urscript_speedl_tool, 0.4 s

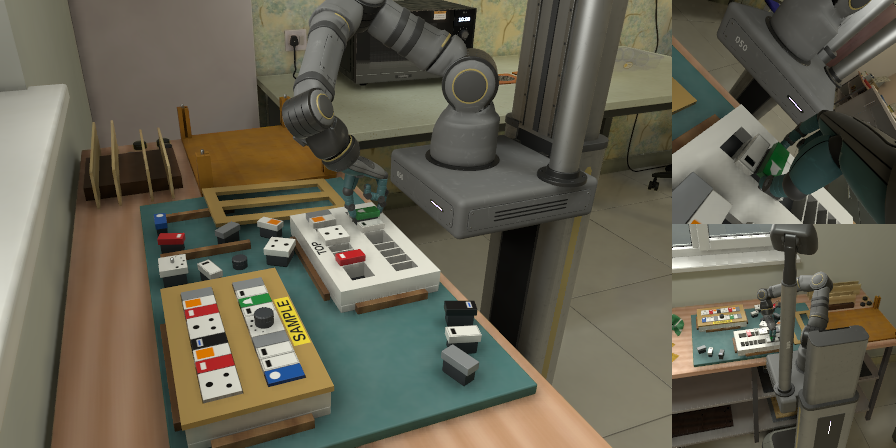R 52 439 897, 0 100 1, 94 0 35, 23, tips 13 15 104, 14 64 105, 5 38 53. Base. Camera 1321, 0 46 89, 100 0 0

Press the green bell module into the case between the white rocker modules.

speedl(in_tool([-0.001, -0.001, 0.032, 0.00, 0.00, 0.00]), a=5)
rq_move(229)
set_thumb([0.000, 0.003, 0.000])
set_index([0.000, -0.003, -0.003])
set_middle([0.000, 0.000, 0.000])
set_base([0.000, 0.000, 0.000])
